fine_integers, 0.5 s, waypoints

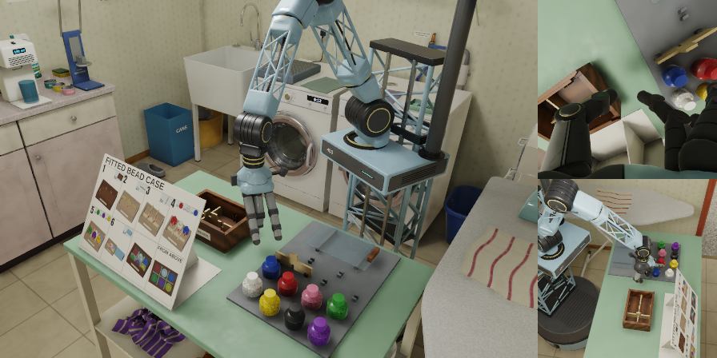R 612 148 941, 2 4 -100, 21 98 4, 33, tips 0 -29 176, 30 124 157, 0 27 178, -30 123 159. Camera 1099 1036 1670, -45 -74 -51, -86 51 1
61231,14787,94148,3304,31049,663,3334,0,-2930,17565,3034,12422,15676,0,2734,17824,-3034,12267,15887

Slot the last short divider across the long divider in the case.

56135,28066,92706,-5966,30835,673,3295,0,-2864,17555,3034,12430,15667,0,2658,17812,-3034,12579,15654
